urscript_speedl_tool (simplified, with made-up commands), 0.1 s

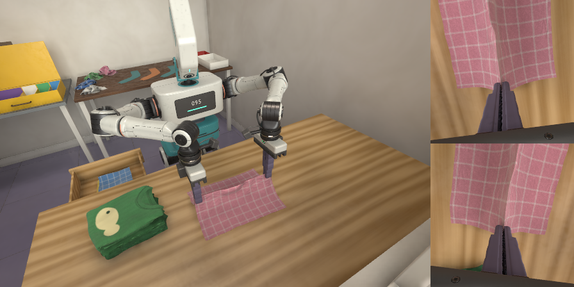R -94 574 474, 2 100 -6, 39 -6 -92, 2. L 165 575 582, 2 100 -6, -39 6 92, 2. Base. Camera 1450, -3 59 81, 100 6 0

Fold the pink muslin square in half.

right: speedl(in_tool([0.006, 0.046, -0.132, -0.27, 0.03, -0.02]), a=5)
right: rq_move(255)
left: speedl(in_tool([-0.005, -0.035, -0.138, 0.28, -0.02, -0.03]), a=5)
left: rq_move(255)
set_base([0.000, 0.000, 0.00])
